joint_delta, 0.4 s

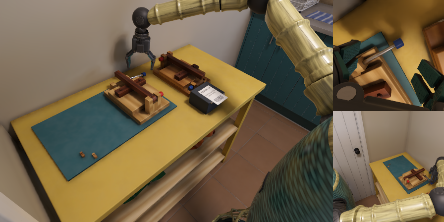R joints 117 35 48 77 124 68 81, 898 -275 94, 1 10 -99, -80 -59 -7, 104. Torso joints 532. Base. Camera 278 367 670, 40 -58 -71, -80 -60 4

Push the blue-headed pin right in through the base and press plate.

R463539565514481495177501 B500500500
